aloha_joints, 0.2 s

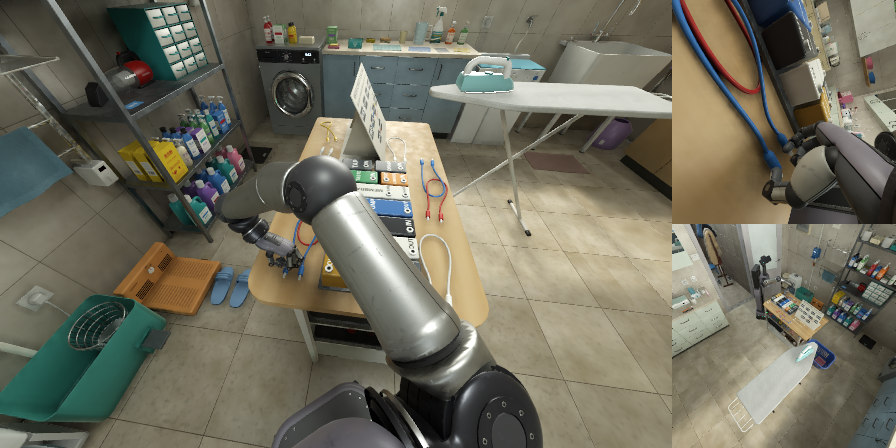R joints 119 -4 25 71 -27 -95 152, 452 -69 775, -27 14 -95, -57 -82 4, 13, tips 14 21 90, 14 58 91, 5 36 62, -9 34 56. Torso joints 614. Base. Head -28 48. Camera 121 -38 1286, 59 -32 -74, -47 -88 0
[2.076, -0.068, 0.442, 1.239, -0.479, -1.663, 2.651, 0.17, 0.014, 0.021, 0.090, 0.014, 0.058, 0.091, 0.005, 0.036, 0.062, -0.009, 0.034, 0.056, 0.614, 0.000, 0.000, 0.000, -0.494, 0.836]

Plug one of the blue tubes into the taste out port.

[2.048, -0.067, 0.431, 1.228, -0.484, -1.638, 2.643, 0.17, 0.014, 0.022, 0.090, 0.014, 0.058, 0.092, 0.005, 0.036, 0.062, -0.008, 0.034, 0.056, 0.614, 0.000, 0.000, 0.000, -0.492, 0.836]
